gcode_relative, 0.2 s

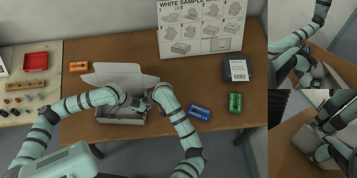R 516 -121 19, 1 -7 -100, -1 100 -7, 5, tips 13 32 103, 17 49 104, 4 50 104. L 463 -115 106, 0 -7 -100, -3 100 -7, 0, tips 12 -37 103, 18 -45 105, 3 -43 104. Base. Camera 80 -235 1189, 41 14 -90, 14 -99 -9

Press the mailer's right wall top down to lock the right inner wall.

T1 G91 G1 X0.0 Y0.0 Z0.0 A0.0 B0.0 C0.0 S0.0
T2 G91 G1 X-0.3 Y0.3 Z-0.1
